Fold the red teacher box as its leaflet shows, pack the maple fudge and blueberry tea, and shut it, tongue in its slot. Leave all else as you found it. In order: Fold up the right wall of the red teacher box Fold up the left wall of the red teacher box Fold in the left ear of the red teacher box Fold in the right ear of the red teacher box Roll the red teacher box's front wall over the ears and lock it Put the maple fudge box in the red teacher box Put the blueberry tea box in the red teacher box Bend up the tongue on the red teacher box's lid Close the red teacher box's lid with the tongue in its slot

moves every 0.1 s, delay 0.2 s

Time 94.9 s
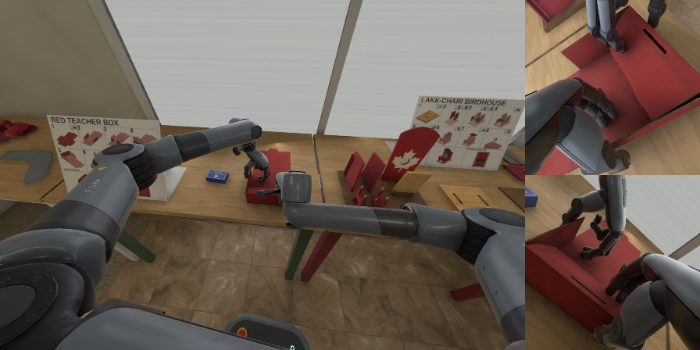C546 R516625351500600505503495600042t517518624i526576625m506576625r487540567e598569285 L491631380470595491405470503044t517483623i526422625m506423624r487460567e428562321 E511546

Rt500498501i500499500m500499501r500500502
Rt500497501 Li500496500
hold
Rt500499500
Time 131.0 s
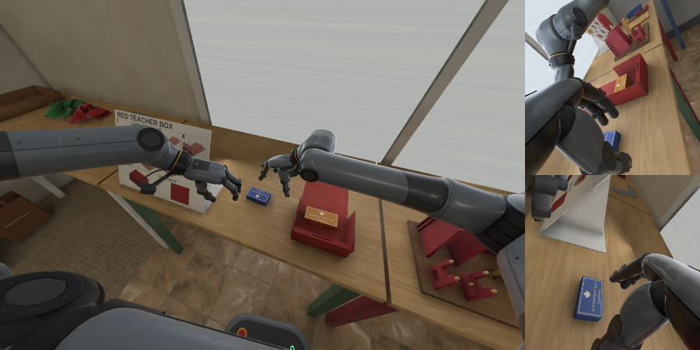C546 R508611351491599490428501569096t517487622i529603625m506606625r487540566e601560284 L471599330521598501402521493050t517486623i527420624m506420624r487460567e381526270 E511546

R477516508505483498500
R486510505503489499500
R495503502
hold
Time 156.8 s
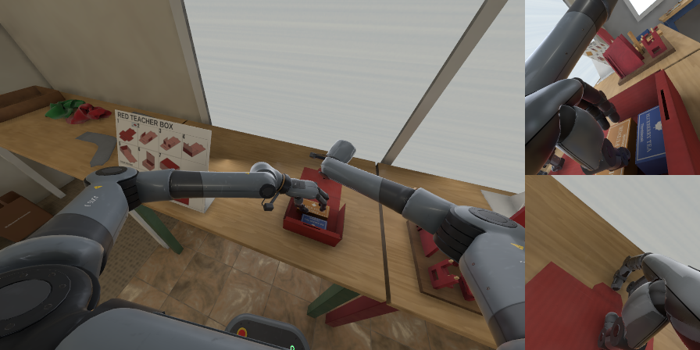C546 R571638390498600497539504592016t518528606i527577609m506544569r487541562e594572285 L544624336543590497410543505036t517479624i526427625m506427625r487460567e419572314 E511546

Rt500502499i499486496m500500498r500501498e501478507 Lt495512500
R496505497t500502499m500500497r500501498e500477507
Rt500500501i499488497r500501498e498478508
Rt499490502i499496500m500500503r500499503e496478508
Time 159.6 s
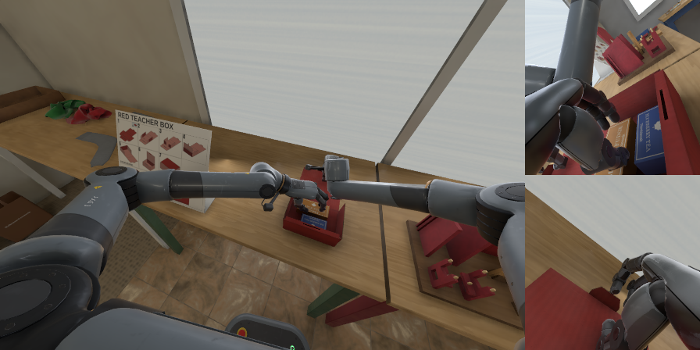C546 R570635389508597521538477590021t517520608i526572609m506544575r487540566e600556287 L543624337543590497410543505035t517479624i526427625m506427625r487460567e419572314 E511546

R497508495491500503500 Lt496510500
R498509496492500503500
R498509496493500503500i500503502
R498507496493500502500i500505503
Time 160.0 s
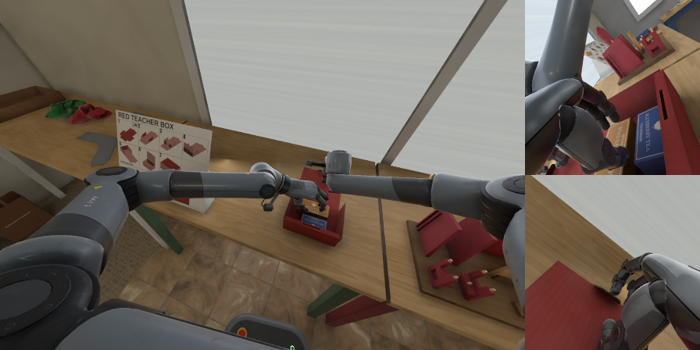C546 R568636386503600509539490591019t517520608i526568608m506544575r487540566e600552287 L544624337543590498410543505035t516478624i526427625m506427625r487460567e419572315 E511546

R498505497492500502500
R499502499494500502500i500504502
R501498503498500501500i500503501
R503496508501500500500i500502500
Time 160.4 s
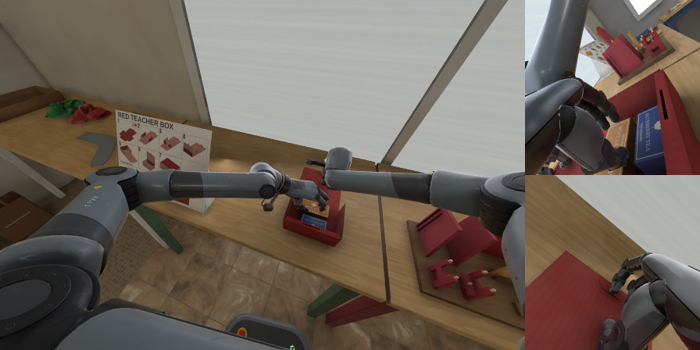C546 R567637383500600499539501592021t517520608i526572610m506544575r487540566e599551288 L543624337543590497410543505035t517479623i526427625m506427625r487460567e419572314 E511546

R506496513502500499500 Lt497510501
R506499514t500501500i500498499
R504501512t501504499i500494498m500500499
R502503509t501505499i500493498m500500497r500501498
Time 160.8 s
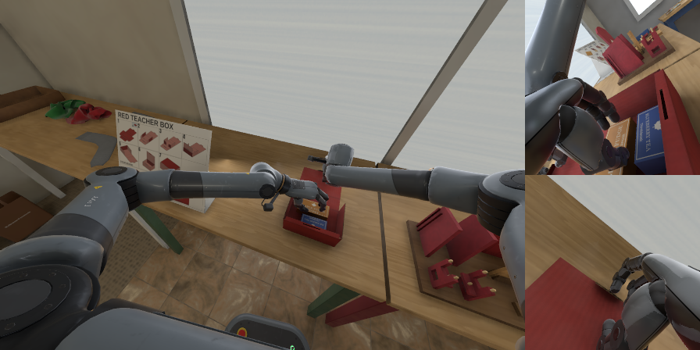C546 R569636386500600500539500592022t517520608i526574610m506544575r487540566e598551288 L544624337543590497410543505035t517479623i526427625m506427625r487460567e419572314 E511546

R503503507t500503500i500497500m500501500r500500501
R503503507t500502500i500496500m500500501r500500501e495498503
R502503507e494500505
R502503506t500502500 Lt496510500
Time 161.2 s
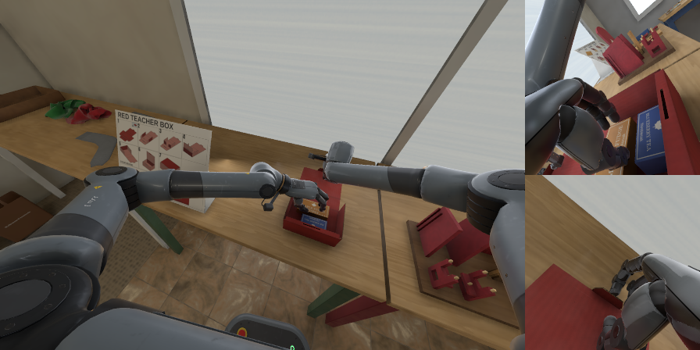C546 R570636389500600500539500592015t518524607i526568609m506544574r487540566e596552290 L544624337543590497410543505035t517479624i526427625m506427625r487460567e419572314 E511546

Rt500499500
Rt500504499i500495498m500500498r500500498
R500501501t500502500i500500501m500500499r500501500
Rt500503499i500497499r500500499
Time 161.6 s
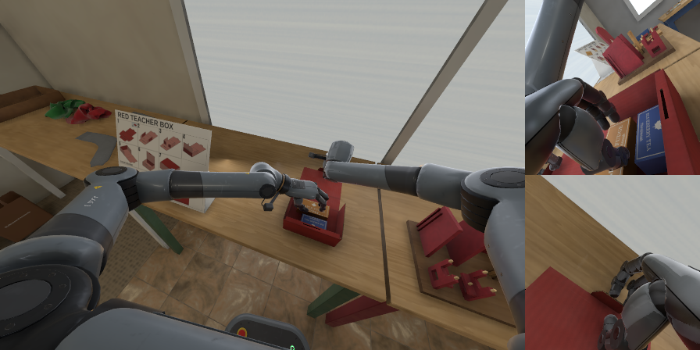C546 R570637391500600500539500592012t518525607i526565608m506544575r487540567e594552291 L543624337543590497410543505035t517479623i526427625m506427625r487460567e419572314 E511546

Rt500501501i500500501m500500501r500500501
R500502502t500499500
R499502503t500502500i500497500m500500499r500500499 Lt496509501
Rt500503500i500497500m500500501r500500501
R499502502t500504500i500496500
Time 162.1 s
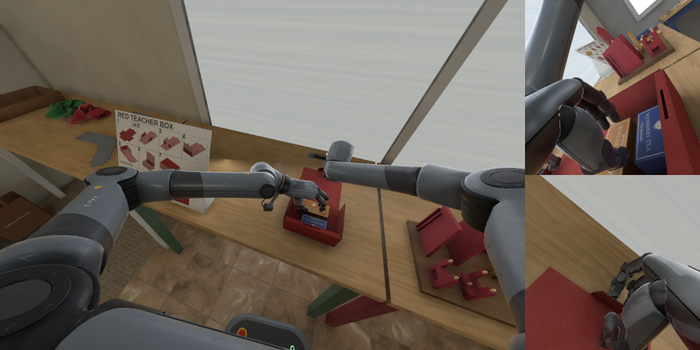C546 R570637391500600500539499592008t518528607i525563608m506544574r487540566e594553291 L544624337543590497410543505035t517479623i526427625m506427625r487460567e419572314 E511546

R499502502t500504501i500496501m500500501r500500501
R499503502i500496500
R499502502499499500500t500503500i500498500
R499502502t499503500i500501500
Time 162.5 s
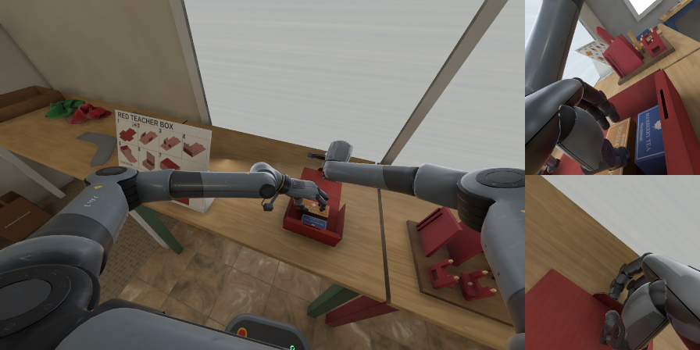C546 R570637392500600500539500592003t518532607i525559609m506544575r487540567e593553291 L544624337543590497410543505035t517479623i526427625m506427625r487460567e419572314 E511546

Rt499504500
R500499501501500500500t500504500
R500492501504500499500t500504500
R500485500507500497500t500504500
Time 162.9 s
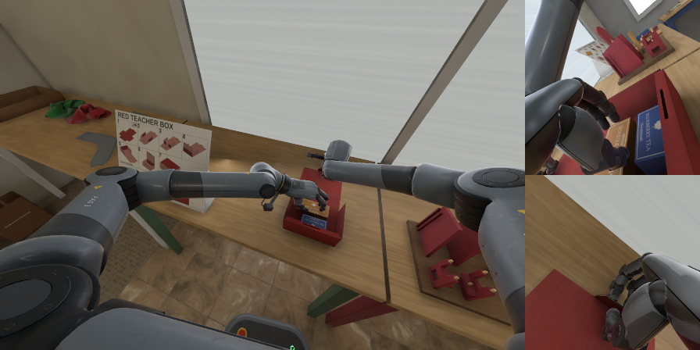C546 R569637392500600500538500592000t517535608i525558609m506544575r487540567e593553292 L543624337543590497410543505035t517478623i526427625m506427625r487460567e419572314 E511546

R499482499509500497500t500504500
R499480497510500497500t500500499i500499499
R498477494511500497500t501502498i500496498m500500499r500500499e515490490
R497474491513499498500t500502500i500496500m500500499
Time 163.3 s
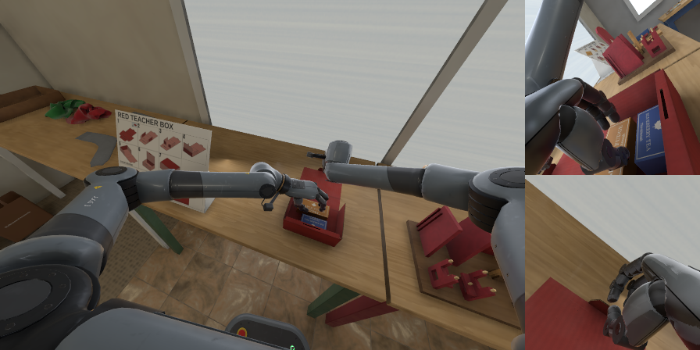C546 R569631392503600509538490592000t517540608i525558609m506544575r487540567e597551289 L543624337543590497410543505035t517478623i526427625m506427625r487460567e419572314 E511546

R495473489515499498500i500496501m500500501
R495474487517499497500i500496501m500500501
R494474485517498497500t500499500i500497500r500500501
R493474483516498498500t501503498i500497498m500500499r500500499e515496485 Lt496509501
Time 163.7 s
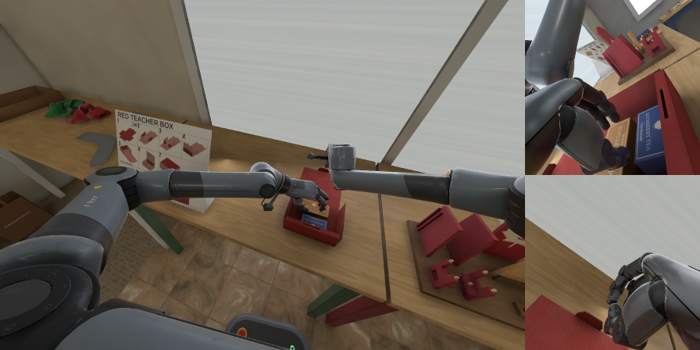C546 R568620388507596529537471588000t517542608i525555609m506544574r487540566e604548284 L544624337543590497410543505035t517478623i526427625m506427625r487460567e419572314 E511546

R491474480516498498500t501507496i499495496m500500497r500500497
R490475476515498497500t502509495i500493495
R489476474513498497500t501508496m500500497r500500497
R489479473511499497500m500500497r500500497
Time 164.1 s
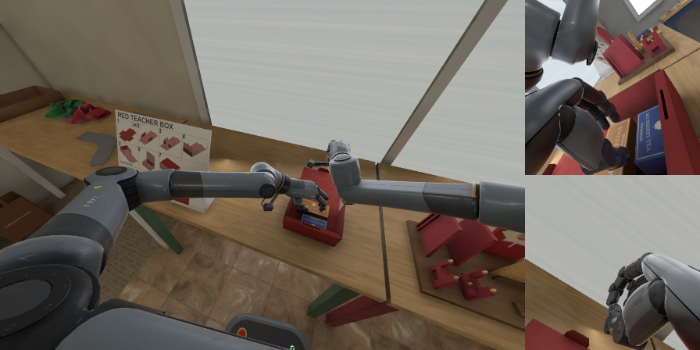C546 R564607381510585552533448579000t517542607i524552608m506544574r487540565e611547277 L543624337543590497410543505035t517478623i526427625m506427625r487460567e419572314 E511546

R489483473509500497500m500500497r500500497e507497492
R491488477506500498500m500500497r500500497e505496494
R495495489m500500497r500500497
R499501498500500499500m500500497 Lt496510501
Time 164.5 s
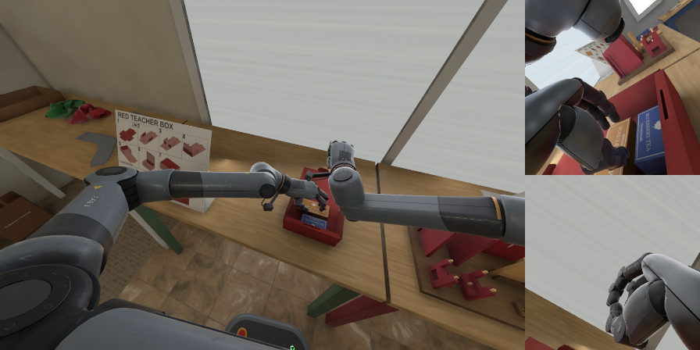C546 R559597370512574566529434569000t516544606i524552608m506544570r487540561e615546271 L543624337543590497410543505035t517478624i526427625m506427625r487460567e419572314 E511546

Rm500500497r500501498
Rm500500497r500501498
R502503504498500501500t502506497i499494497r500501499
R504510511493501502500t502502498i500497498m500500501r500500502 Lt496510500
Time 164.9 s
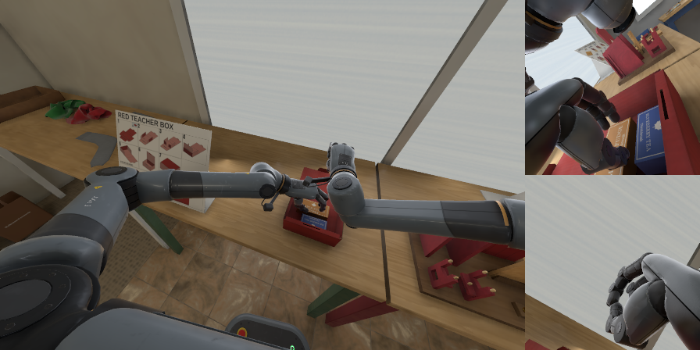C546 R558595366513572568528432567000t516544606i524552608m506544567r487541558e615546270 L544624337543590497410543505035t517478624i526427625m506427625r487460567e419572314 E511546

R507517518489502503500t501497500i500501500m500500506r500499505
R508521522486502503500t501490502i501507501m500498508r500499508
R509521522486501503500t500495501i500504501m500499507r500499506
R509519521486501504500t501491501i501508501m500501505r500500505e493496509
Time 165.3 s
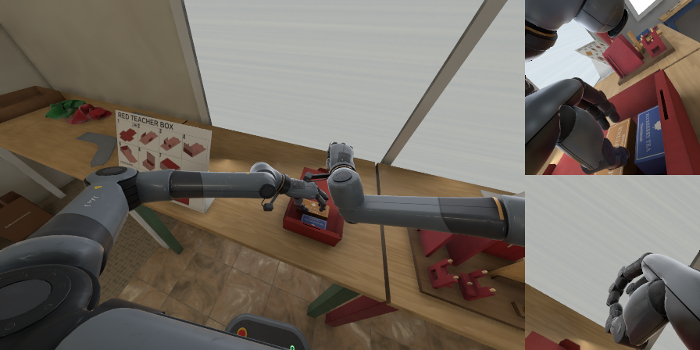C546 R559599370512578561531438573000t517542607i524552608m506544567r487541559e614546272 L543624337543590498410543505035t517479624i526427625m506427625r487460567e419572314 E511546

R509519520486501504500t500497500i500502500e492494511
R509520520486501503500t500492500i501507500
R508521520486501503500t500498500i500501500
R508523520485501504500t500493500i501506500
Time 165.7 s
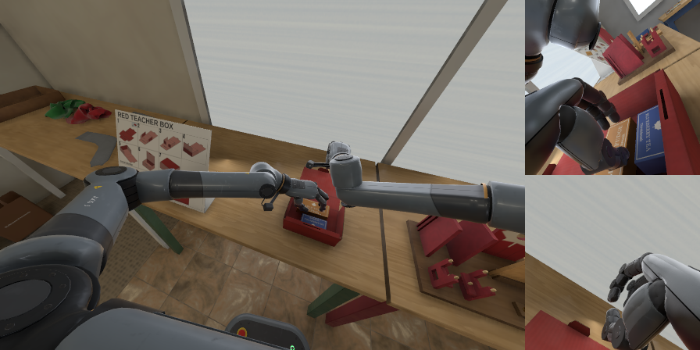C546 R563608378509590543535457583001t517534608i525560609m506544575r487540566e611545276 L543625337542591497410543505035t517479623i526427625m506427625r487460567e419572314 E511546

R509524521484501504500
R509528521483501504500 Lt497510500
R508530520483500503500i500502500
R507533517484500503500
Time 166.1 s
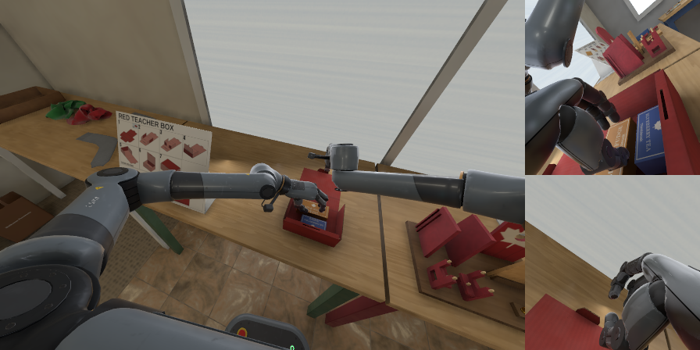C546 R567619385504598522538478590010t517528608i526565609m506544575r487540567e605547283 L544625337543590497410543505035t516479623i526427625m506427625r487460567e419573314 E511546

R505534513487500503500e474512519 Lt497510501
R502528507493500502500
R501518503
R501514500 Lt497510501
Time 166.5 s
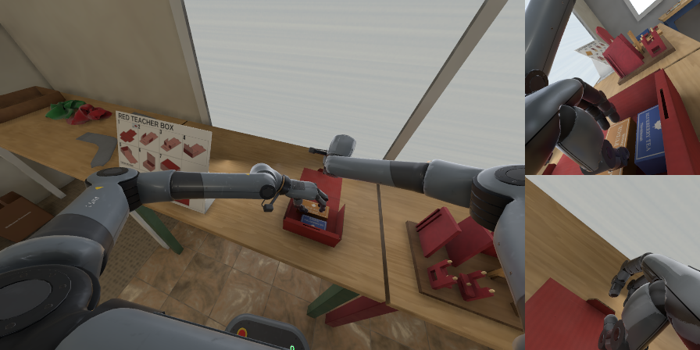C546 R569632391499600499538502592013t517526608i526567609m506544575r487540567e594550291 L544625337543590498410543505035t517479623i526427625m506427625r487460567e419572314 E511546

R501513500
R500509501
hold
hold
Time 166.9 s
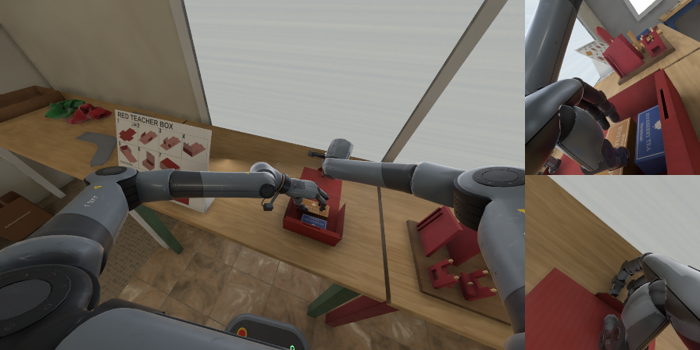C546 R569638392498600497538503592013t517526608i526567609m506544575r487540567e592553292 L543624337543590498410543505035t517479623i526427625m506427625r487460567e419572314 E511546

Rt500502500i500498500
Rt500503499i500498499 Lt497509501
Rt501507498i500494498m500500498r500500497
Rt501511496i499491496m500500497
Rt501508497m500500497r500500497
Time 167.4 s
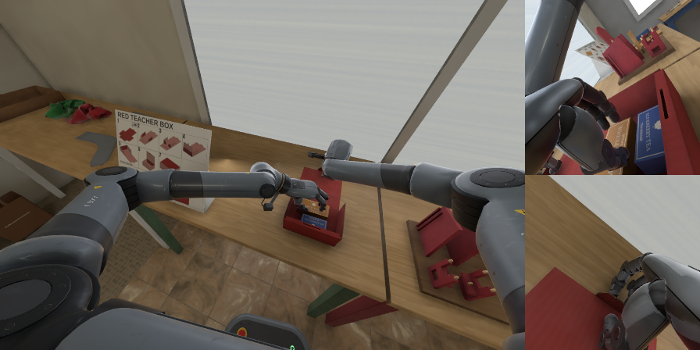C546 R569638392499600498538503592011t517527608i526565609m506544574r487540567e592554292 L544624337543590498410543505035t517479623i526427625m506427625r487460567e419572314 E511546

R500502501t501507498i500493498m500500497r500500497
Rt501505499i500495499m500500497r500500497
Rm500500497r500500497
Rt499494503i500503503m500499506r500500505
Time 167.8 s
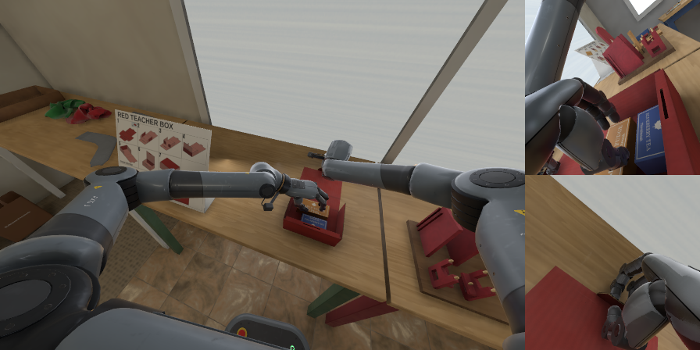C546 R569639392499600497538503592000t518537604i525557605m506544570r487540563e592554292 L543624337543590498410543505035t517478623i526427625m506427625r487460567e419572314 E511546

R500502500499500500500t499496502i500500501m500499505r500500504
Rt500499501i500498500m500500501r500501501
R500501501t500508497i499491496m500500497r500500497
Rt501509497r500500497
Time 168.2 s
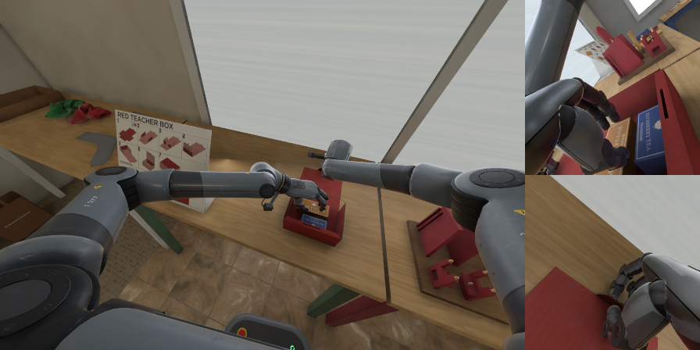C546 R569638392499600497538503592000t518536606i525558608m506543572r487540565e592554292 L543624337543590498410543505035t517478623i526427625m506427625r487460567e419572314 E511546

R500502501500500500500i499491496m500500497r500500497
Rt500503499i499493497m500500497r500500497
Rt500502500i499494498m500500497
Rm500500497r500501497 Lt497510501
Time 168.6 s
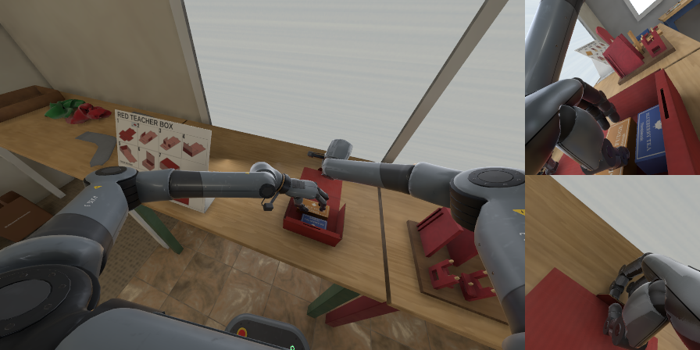C546 R569638392499600497539504592000t518540605i525556607m506543569r487541562e592554292 L543624337543590497410543505035t517478623i526427625m506427625r487460567e419572314 E511546

R499502499t501506498i499490495
R499502499t501506497i499490494m500501498r500501498
Rt501508496i499488493r500501498
hold
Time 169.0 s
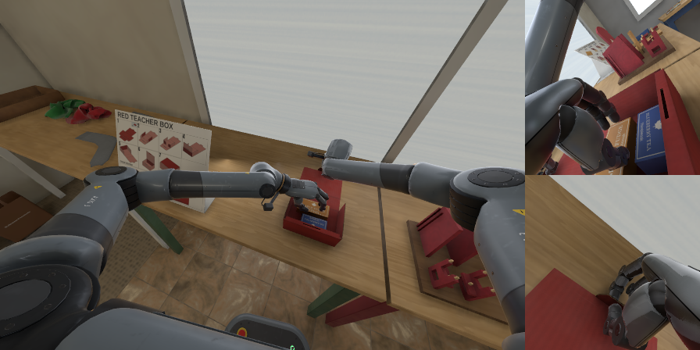C546 R569638392499600497539503592000t518540605i525555608m506544565r487541558e592554292 L543624337543590498410543505035t517478623i526427625m506427625r487460567e419572314 E511546

Rm500501499r500501499
hold
R499499499501499499500
R499495499502499499500 Lt496509501
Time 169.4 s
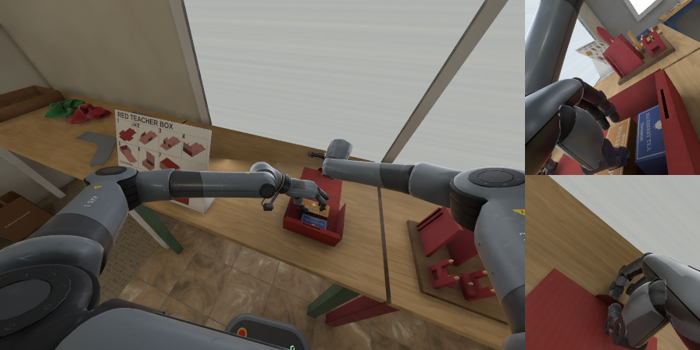C546 R569638392499600497539503592000t518541606i525555608m506545564r486543556e592554292 L543624337543590497410543505035t517479623i526427625m506427625r487460567e419572314 E511546

R499492498503500499500
R499490498504500499500
R498489497505499498500 Lt496510501
R497486496507499498500
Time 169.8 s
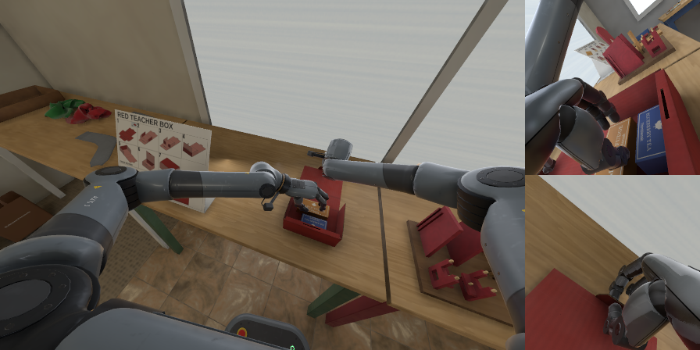C546 R569635392500600501540499592000t518541606i525555609m506545563r486543556e593553291 L543624337542590497410543505034t517478624i526427625m506427625r487460567e419572314 E511546

R497485496507499498500e511492493
R497486495507499498500e510490493
R498491497505499499500e507494495
hold
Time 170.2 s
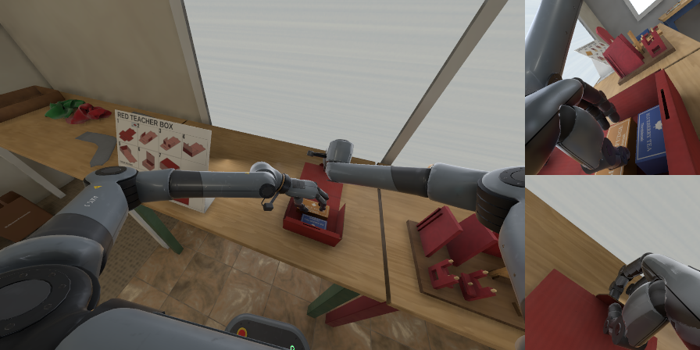C546 R569629391503599511539489591000t518541606i525555609m506545563r486543556e597550289 L543624337542591497410543505035t517479624i526427625m506427625r487460567e419572314 E511546

hold
hold
R497491495506499499500 Lt496510500
R496480490514498497500
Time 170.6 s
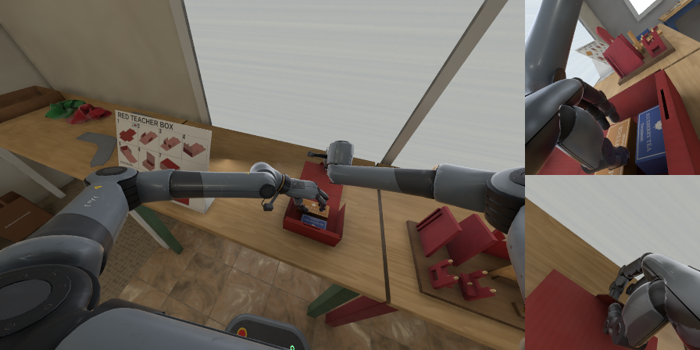C546 R569628391504599514539486591000t518541606i525555609m506545563r486543556e599549288 L543624337543590497410543505035t517478624i526427625m506427625r487460567e419572314 E511546

R494475487518498496500
R493475485518498496500 Lt496511500
R492475482517498497500
R491475481517498496500t501507497i499487492e514498485
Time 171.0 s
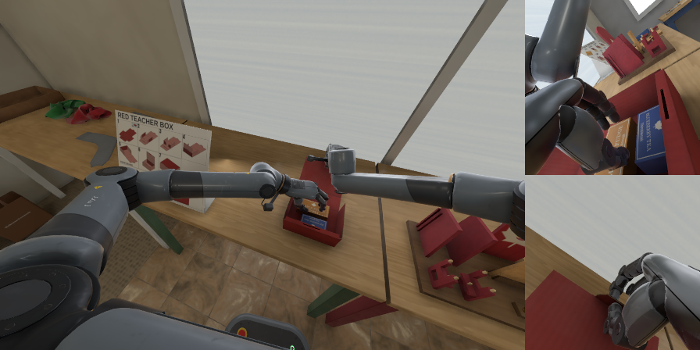C546 R567619387508594533537466586000t518541606i525556609m506545563r486543556e604549283 L543624337542591497410543505035t517479623i526427625m506427625r487460567e419572314 E511546

R490475478516498496500e512497486
R489475477515498496500e510497488
R489476475513498496500e510496487
R489479474512498497500e509499490 Lt497510501
